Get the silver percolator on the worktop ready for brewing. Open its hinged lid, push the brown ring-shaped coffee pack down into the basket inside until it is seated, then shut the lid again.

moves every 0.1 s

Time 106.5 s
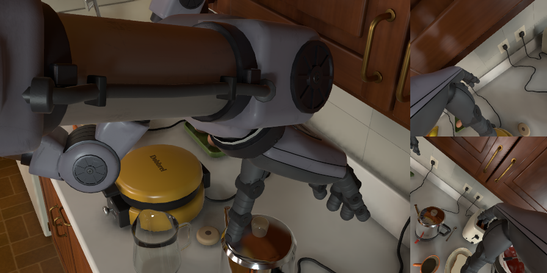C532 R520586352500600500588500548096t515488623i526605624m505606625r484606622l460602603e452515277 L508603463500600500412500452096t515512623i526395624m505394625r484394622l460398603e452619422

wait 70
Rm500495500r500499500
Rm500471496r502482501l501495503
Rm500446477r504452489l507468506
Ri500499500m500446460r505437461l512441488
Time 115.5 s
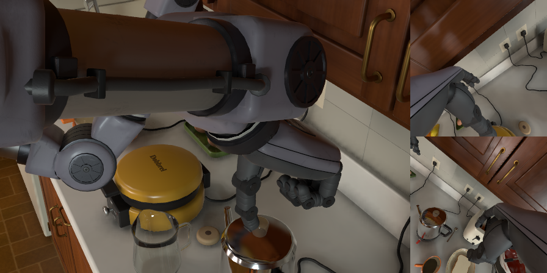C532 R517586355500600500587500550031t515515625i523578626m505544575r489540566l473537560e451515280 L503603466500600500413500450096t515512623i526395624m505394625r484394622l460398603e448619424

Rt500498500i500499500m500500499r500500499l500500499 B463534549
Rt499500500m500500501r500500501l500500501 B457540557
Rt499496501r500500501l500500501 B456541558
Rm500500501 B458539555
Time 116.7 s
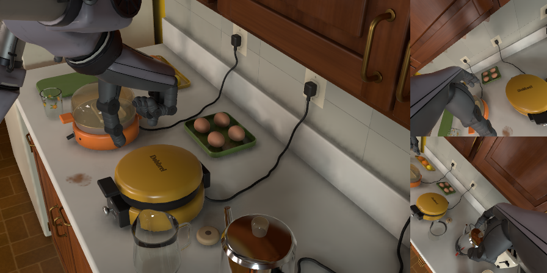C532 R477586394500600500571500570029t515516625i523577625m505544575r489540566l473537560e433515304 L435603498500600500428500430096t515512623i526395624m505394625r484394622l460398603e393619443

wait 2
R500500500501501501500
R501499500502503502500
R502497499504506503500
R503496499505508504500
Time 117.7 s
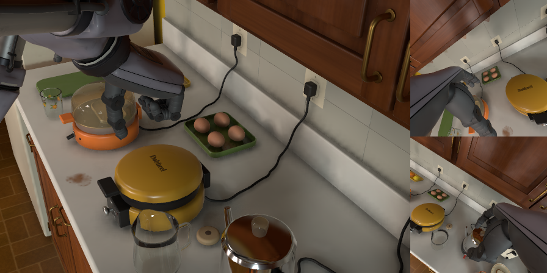C532 R479584393489598516584500555029t515516625i523577625m505544575r489540566l473537560e436519298 L435603498500600500428500430096t515512623i526395624m505394625r484394622l460398603e393619443

R509493497512518511500
R510493496514520513500
R512492496515522514500
R513493495516523516500
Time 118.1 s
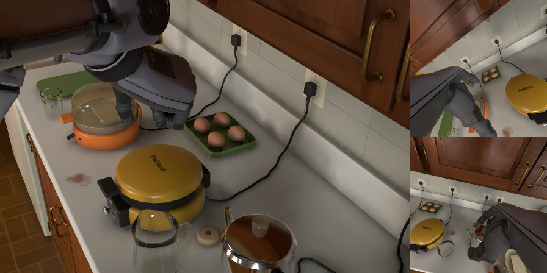C532 R483581393479590539595509530029t515516625i523577625m505544575r489540566l473537560e440526291 L435603498500600500428500430096t515512623i526395624m505394625r484394622l460398603e393619443

R515493494517524517500
R516493493518525519500
R518494493518527520500
R520495492519528522500
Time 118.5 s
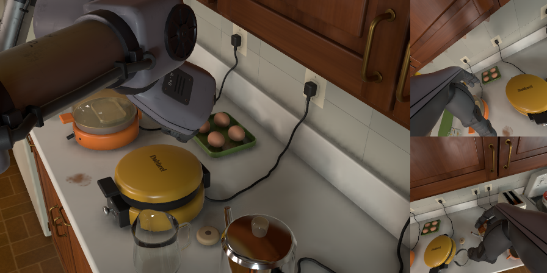C532 R489577391477570567595531501029t515517625i523577625m505544575r489540566l473537560e446537284 L435603498500600500428500430096t515512623i526395624m505394625r484394622l460398603e393619443

R520497491519528523500
R522499490520529525500
R523502489520530527500
R523504489519530528500
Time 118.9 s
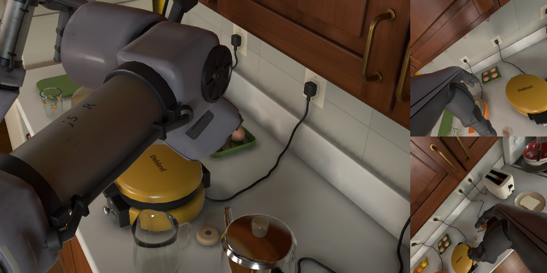C532 R497575389487545588577560481029t515517625i523577625m505544575r489540566l473537560e452552278 L435603498500600500428500430096t515512623i526395624m505394625r484394622l460398603e393619443

R523507489519530529500
R523510489519531530500
R522513490519530531500
R521515491518530532500
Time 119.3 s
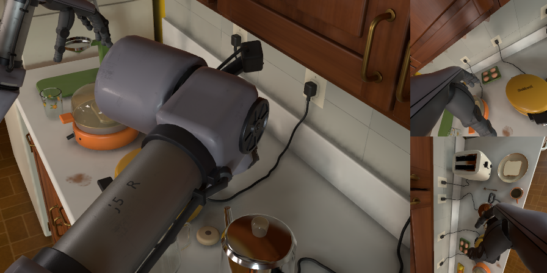C532 R509578384518517597529593478029t515517625i523577625m505544575r489540566l473537560e457568276 L435603498500600500428500430096t515512623i526395624m505394625r484394622l460398603e393619443

R520519492518530533500
R517522493517529533500
R515524495516528534500e511543508
R512525497515527534500e510537510
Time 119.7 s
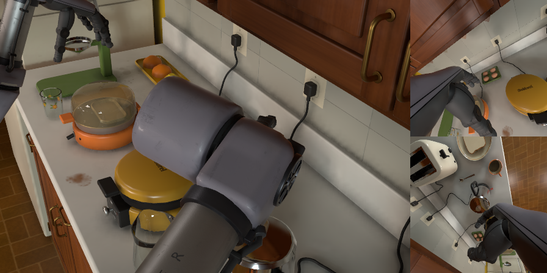C532 R518586381550511586477597501029t515517625i523577625m505544575r489540566l473537560e462585279 L435603498500600500429500430096t515512623i526395624m505394625r484394622l460398603e393619443

R510526499513526533500e508535511
R506527502512524533500e508537514
R503527504512523533500e508533516
R501527506510523533500e507534518
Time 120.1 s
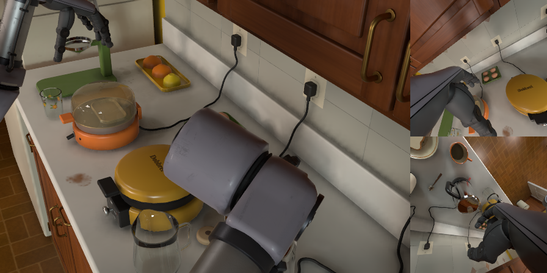C532 R521596381567523571444579527029t515517625i523577625m505544575r489540566l473537560e465599284 L435603498500600500429500430096t515512623i526395624m505394625r484394622l460398603e393619443

R499527508509522532500e506532520
R497523510508519530500
R495523511507518529500
R493520512506517527500
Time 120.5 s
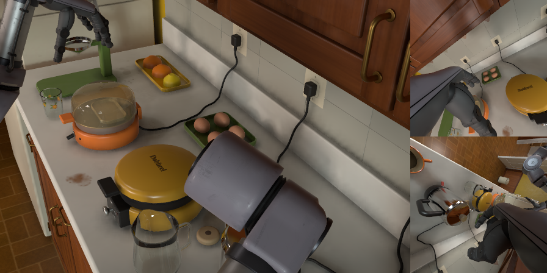C532 R521609384569550553428540556029t515517625i523577625m505544575r489540566l473537560e467611292 L435603498500600500429500430096t515512623i526395624m505394625r484394622l460398603e393619443

R493518513505516526500
R492516513504514524500
R492514513503512522500
R492513512503510519500
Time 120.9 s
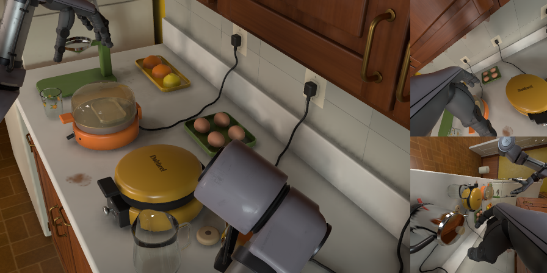C532 R517616389558569543432512573029t515517625i523577625m505544575r489540566l473537560e468620300 L435603498500600500429500430096t515512623i526395624m505394625r484394622l460398603e393619443

R493510511502509517500
R493508509501508515500
R494506508501506512500
R495505506501505509500
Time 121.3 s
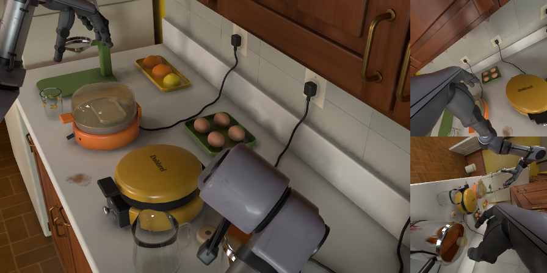C532 R514620393546580538440496580029t515517625i523577625m505544575r489540566l473537560e469624305 L435603498500600500429500430096t515512623i526395624m505394625r484394622l460398603e393619443

R496504505501504507500
R497502504500502505500
hold
hold
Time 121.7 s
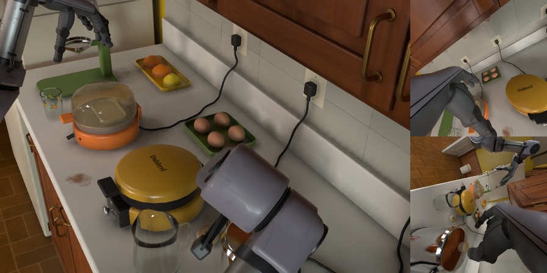C532 R512622394542583537443492582029t515517625i523577625m505544575r489540566l473537560e469625307 L435603498500600500429500430096t515512623i526395624m505394625r484394622l460398603e393619443

hold
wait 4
R501500499
hold
hold
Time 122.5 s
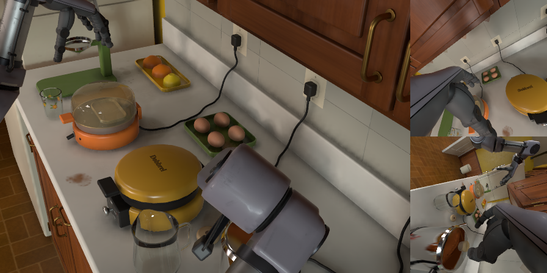C532 R512622394542583537443492582029t515517625i523577625m505544575r489540566l473537560e469625307 L435603498500600500428500430096t515512623i526395624m505394625r484394622l460398603e393619443

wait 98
R502503502t500503500i500499500
R505508504t500504499i500498500
R509514507t501511498i499491499m500500498r500500498l500500499
R513518509501500500500t500501500i500498500m500499500r500500499l500501500
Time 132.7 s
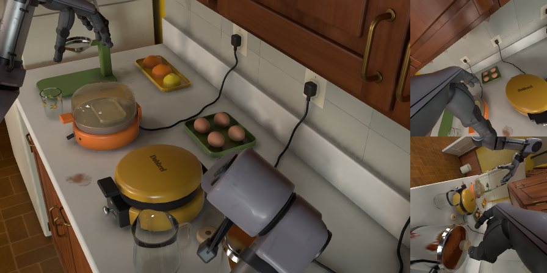C532 R514624395542583537443492582025t515520624i523575625m505544574r489540566l473537560e468627310 L435603498500600500429500430096t515512623i526395624m505394625r484394622l460398603e393619443

R514520510t500505499i499495499m500500499l500500499
R514521509t499495501i500503501m500500501r500500501l500500501
R511517508t500497500
R508514506
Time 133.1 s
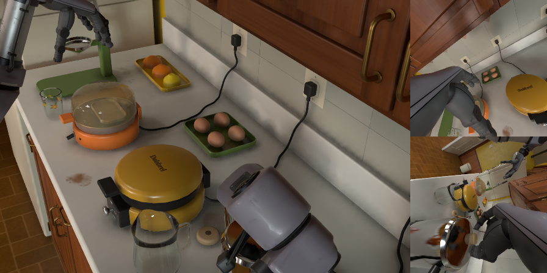C532 R520633399541583538443491582022t515521624i523573626m505544574r489540566l473538560e468631315 L435603498500600500429500430096t515512623i526395624m505394625r484394622l460398603e393619443

R505509504500501500500
R503506502
R501503501
hold
